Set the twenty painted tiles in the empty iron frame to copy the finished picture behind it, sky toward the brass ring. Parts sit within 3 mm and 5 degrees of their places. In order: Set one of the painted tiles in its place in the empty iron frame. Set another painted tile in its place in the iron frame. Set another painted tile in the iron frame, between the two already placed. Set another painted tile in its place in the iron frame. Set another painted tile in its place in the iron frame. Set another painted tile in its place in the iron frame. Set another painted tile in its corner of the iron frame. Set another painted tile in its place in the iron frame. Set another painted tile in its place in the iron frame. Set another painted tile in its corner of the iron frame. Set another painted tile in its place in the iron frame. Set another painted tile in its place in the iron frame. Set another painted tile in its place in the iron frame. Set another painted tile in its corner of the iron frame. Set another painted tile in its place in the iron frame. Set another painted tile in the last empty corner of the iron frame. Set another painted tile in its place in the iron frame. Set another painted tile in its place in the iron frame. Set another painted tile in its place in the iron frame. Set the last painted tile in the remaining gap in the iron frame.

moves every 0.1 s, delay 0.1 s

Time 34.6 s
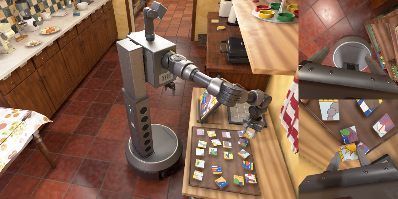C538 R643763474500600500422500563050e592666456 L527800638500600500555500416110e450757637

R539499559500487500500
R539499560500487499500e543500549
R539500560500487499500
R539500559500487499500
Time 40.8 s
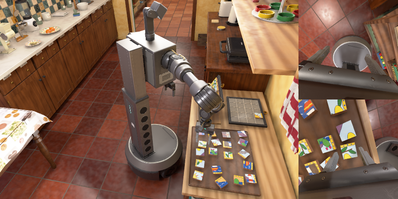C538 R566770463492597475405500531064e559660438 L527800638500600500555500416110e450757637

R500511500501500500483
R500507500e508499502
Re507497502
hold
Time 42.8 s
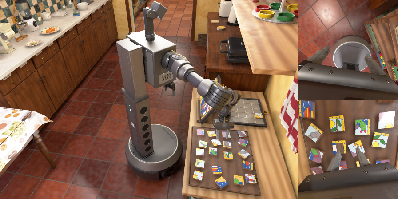C538 R596763464499596474400499503046e570661442 L527800638500600500555500416110e450757637

R492498500500502500500
R482496499500505500500
R470496497500508500500
R463498496500510500516
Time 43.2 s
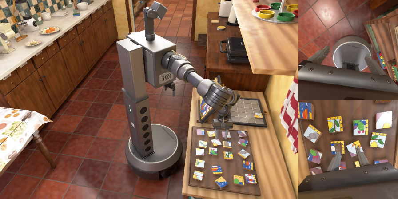C538 R592763464498596474400499507046e567659441 L527800638500600500555500416110e450757637

R458500496500511500500
R458501496500512500500e479495492
R459504496500512500500
R462508497501511500500
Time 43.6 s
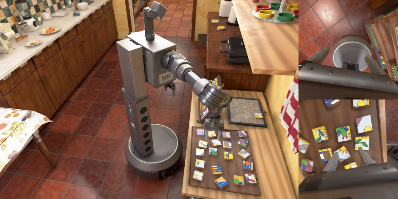C538 R577763463494596474402500522062e560657438 L527800638500600500555500416110e450757637

R472512498500510500500
R483513499500510500500
R494511500500507500500
R498508500500505500500
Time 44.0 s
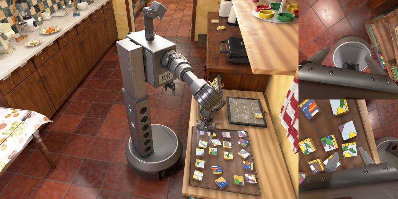C538 R567768462491596475406500535062e559657438 L527800638500600500555500416110e450757637

hold
hold
hold
R500506500501501500500
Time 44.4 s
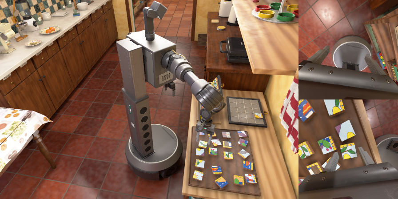C538 R567768462490596476407500537062e560658438 L527800638500600500555500416110e450757637

R500512499501502500500
R500514500
R501511500500501500484
R500507501500500500500
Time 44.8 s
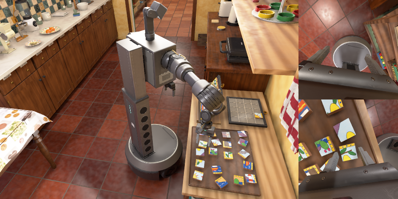C538 R567773462490597476408500539062e562659439 L527800638500600500555500416110e450757637

hold
R500501500
hold
R500501500500500500495
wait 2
R500492500
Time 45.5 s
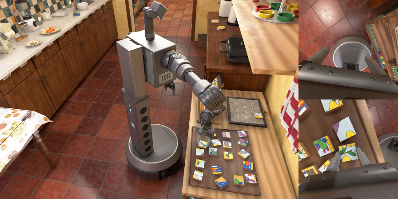C538 R567774462490597476408500539050e563660439 L527800638500600500555500416110e450757637

R502484500500499500500e486496495
R514477500500496500500
R530477501500491500500
R550482502500486500500
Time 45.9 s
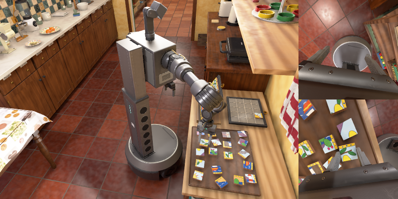C538 R574766462492597476405500532049e559658438 L527800638500600500555500416110e450756637

R564489504500482500500
R571495508499480500500
R572497511499479500500e537514517
R570498515499479499500
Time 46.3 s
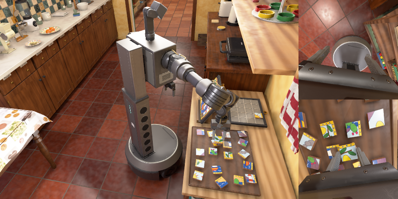C538 R597764464497597475401499510049e571660442 L527800638500600500555500416110e450757637

R569499519500479499500
R568500523500479499500
R566500527500479500500
R565500532500479500500
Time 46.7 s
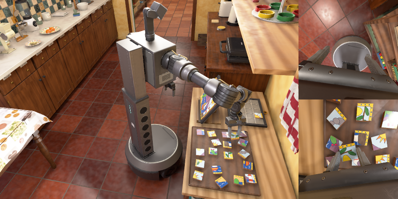C538 R626763473505597475402499479049e586665451 L527800638500600500555500416110e450757637

R563500536500479499500
R560500541500479499500e538508536
R556499544499479499500e537507540
R553499549499479499500e536505543
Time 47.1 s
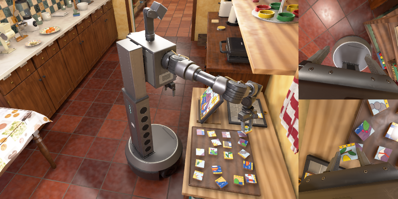C538 R647763486511597477410499456049e601669464 L527800638500600500555500416110e450757637

R549500552500479499500
R546499556500479499500
R542499559500479499500
R538499562500479499500
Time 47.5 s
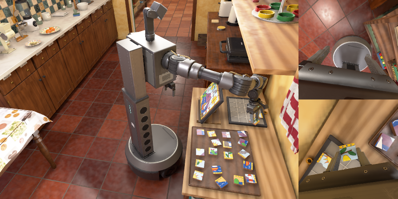C538 R665763506517597481426500433049e613671482 L527800638500600500555500416110e450757637

R534500563500479500500
R530500564500480500500
R527501565500479500500
R522502560500479499500e513501550
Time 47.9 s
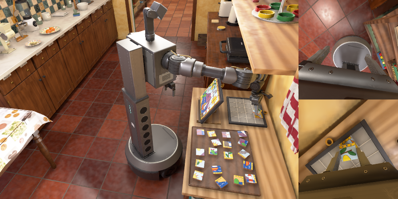C538 R678764530521597486446499416049e622673502 L527800638500600500555500416110e450757637

R517503551500479499500
R512505537500481499500
R508507526501483500500
R503509513501487500500
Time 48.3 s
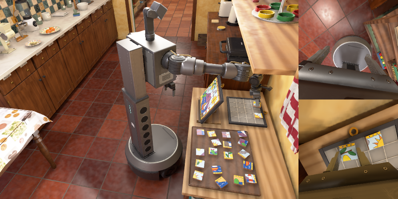C538 R683766546524597492470500405049e624674515 L527800638500600500555500416110e450757637

R501508505500491500500
R500506501
R500503500
hold
